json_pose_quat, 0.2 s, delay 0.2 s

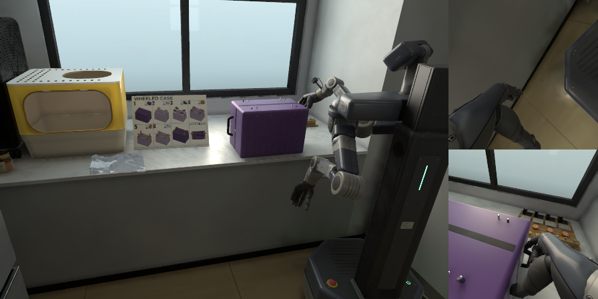R 551 252 890, -10 49 -87, 98 21 0, 55, tips 12 -1 124, 14 94 125, 6 44 74, -10 40 66, -21 39 59. L 128 306 540, -44 26 -86, -90 -4 44, 96, tips 15 12 123, 21 -106 124, 4 -106 125, -13 -107 122, -28 -104 102. Base. Camera -1102 754 1392, 91 -4 -41, -3 -100 3
{"right": {"position": [0.551, 0.252, 0.890], "rotation": [0.200, -0.607, -0.752, -0.161], "gripper": 0.055, "thumb": [0.012, -0.001, 0.124], "index": [0.014, 0.094, 0.125], "middle": [0.006, 0.044, 0.074], "ring": [-0.010, 0.040, 0.066], "little": [-0.021, 0.039, 0.059]}, "left": {"position": [0.128, 0.306, 0.540], "rotation": [0.069, 0.675, -0.690, -0.255], "gripper": 0.096, "thumb": [0.015, 0.012, 0.123], "index": [0.021, -0.106, 0.124], "middle": [0.004, -0.106, 0.125], "ring": [-0.013, -0.107, 0.122], "little": [-0.028, -0.104, 0.102]}, "base": [0.000, 0.000, 0.000]}

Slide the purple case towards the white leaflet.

{"right": {"position": [0.538, 0.306, 0.889], "rotation": [0.202, -0.606, -0.753, -0.162], "thumb": [0.019, 0.000, 0.124], "index": [0.016, 0.095, 0.125]}}
